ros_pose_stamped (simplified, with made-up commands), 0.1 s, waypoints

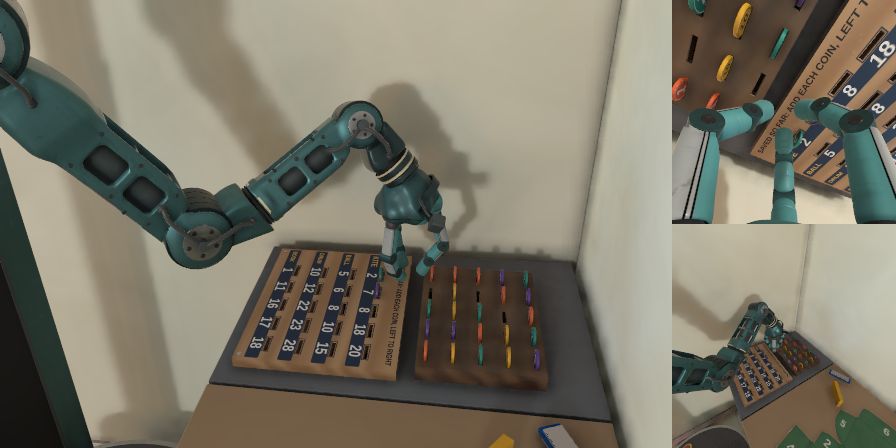R 469 317 73, 2 0 -100, -98 -18 -2, 23, tips 0 -20 152, 17 10 153, -17 10 153. Base. Camera 679 -511 628, -32 81 -49, 94 35 -4
pose: {position: {x: 0.4685, y: 0.3171, z: 0.0727}, orientation: {x: -0.769, y: 0.639, z: -0.008, w: 0.009}}
gripper: {position: 0.0230}
thumb: {thumb_x: 0.0000, thumb_y: -0.0199, thumb_z: 0.1522}
index: {index_x: 0.0172, index_y: 0.0099, index_z: 0.1527}
middle: {middle_x: -0.0170, middle_y: 0.0098, middle_z: 0.1526}
base: {forward: 0.0000, left: 0.0000, turn_left: 0.000}

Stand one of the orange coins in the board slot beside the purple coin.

pose: {position: {x: 0.5461, y: 0.3305, z: 0.0732}, orientation: {x: -0.769, y: 0.639, z: -0.008, w: 0.010}}
gripper: {position: 0.0236}
thumb: {thumb_x: 0.0000, thumb_y: -0.0197, thumb_z: 0.1522}
index: {index_x: 0.0184, index_y: 0.0108, index_z: 0.1516}
middle: {middle_x: -0.0170, middle_y: 0.0095, middle_z: 0.1526}
base: {forward: 0.0003, left: 0.0000, turn_left: 0.000}
